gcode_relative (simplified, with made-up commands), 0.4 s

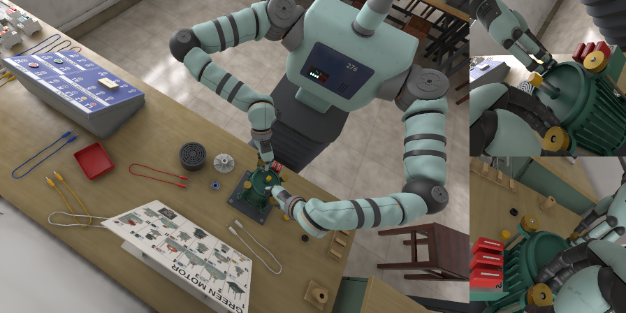R 368 -47 973, -2 -1 -100, 64 77 -2, 23, tips 14 22 104, 20 58 105, 5 57 105. L 466 51 974, 0 0 -100, 42 91 0, 24, tips 12 -21 105, 20 -57 105, 4 -57 104. Base. Camera 748 -48 1659, -45 -11 -89, -51 85 15

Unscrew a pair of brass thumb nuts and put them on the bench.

T1 G91 G1 X1.1 Y-0.5 Z0.2 A0.5 B-0.5 C-44.0 S22.2
T1 M100 (middle) -0.9 0.8 0.3
T2 G91 G1 X0.3 Y-0.8 Z-0.2 A-0.1 B0.1 C-44.0 S24.5
T2 M100 (middle) 0.9 -1.4 0.2
